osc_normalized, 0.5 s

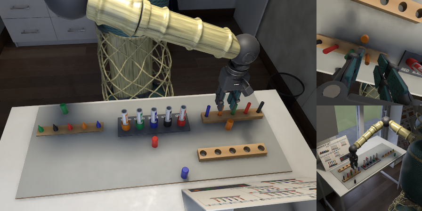R 690 161 118, 0 0 -100, -20 -98 0, 33. Camera 1171 -267 781, -61 22 -76, 32 95 2

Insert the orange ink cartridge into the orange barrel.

[0.002, 0.010, -0.143, 0.000, 0.000, 0.000, 0.41]
